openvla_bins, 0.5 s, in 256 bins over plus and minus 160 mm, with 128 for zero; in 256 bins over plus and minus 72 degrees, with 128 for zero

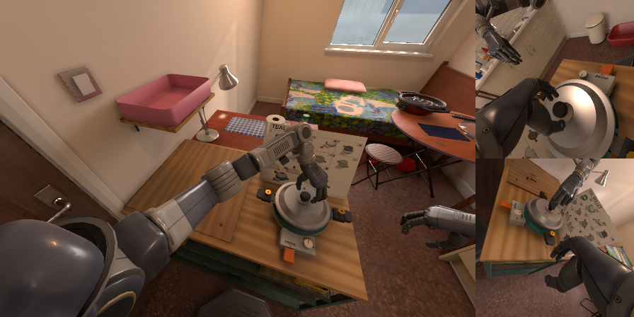R 524 225 458, 0 72 70, -65 -53 54, 39, tips 15 20 124, 24 74 126, 6 74 125, -10 40 66, -21 38 60. L 263 133 606, 0 72 69, -65 -53 55, 51, tips 13 -13 124, 24 -79 126, 6 -80 125, -10 -42 60, -22 -40 54. Base. Camera 674, 0 -72 -69

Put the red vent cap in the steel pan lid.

128 128 128 128 128 128 104 128 128 128 128 128 128 128 128 128 128 128 128 128 128 128 61 123 132 128 119 119 138 128 128 128 128 128 128 128 128 128 128 129 133 129 128 132 128 128 128
